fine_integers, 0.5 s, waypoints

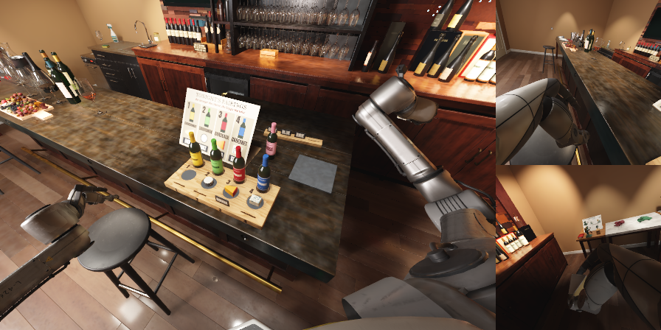R 519 -758 314, 55 -58 -61, -72 -69 1, 27, tips 13 19 134, 16 79 135, 6 47 77, -11 44 69. L 690 329 87, 51 -49 -70, -70 -72 -1, 29, tips 13 -19 134, 17 -83 136, 7 -47 80, -11 -44 72. Base. Head -18 44. Camera 133 -27 633, 68 -23 -69, -31 -95 0
51922,-75791,31376,23345,-9919,11533,2732,1347,1928,13365,1626,7862,13503,649,4698,7707,-1086,4377,6868,69039,32870,8735,24664,-10072,10354,2934,1338,-1912,13440,1654,-8280,13564,663,-4652,8032,-1069,-4391,7154,0,0,0,-3204,7629

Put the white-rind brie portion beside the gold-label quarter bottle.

51986,-75646,31447,23407,-9895,11592,2455,1366,2127,13437,1649,7705,13470,640,4696,7753,-1088,4377,6912,69091,32963,8676,24655,-10063,10350,2960,1348,-1889,13441,1653,-8298,13566,663,-4654,8043,-1067,-4391,7164,1802,15335,32,-3195,7628
